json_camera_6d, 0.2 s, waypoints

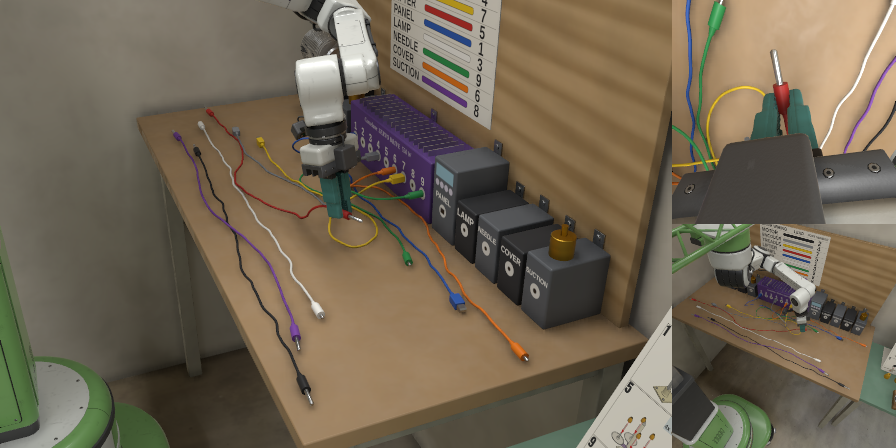R 6 -27 1333, 16 92 35, -69 36 -63, 12. Base. Camera 1553, -2 -88 -48
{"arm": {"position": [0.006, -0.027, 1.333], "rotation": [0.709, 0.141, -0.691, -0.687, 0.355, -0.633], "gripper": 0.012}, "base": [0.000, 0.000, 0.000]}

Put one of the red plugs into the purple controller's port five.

{"arm": {"position": [0.008, -0.053, 1.366], "rotation": [0.812, 0.084, -0.577, -0.557, 0.406, -0.724], "gripper": 0.000}, "base": [0.000, 0.000, 0.000]}
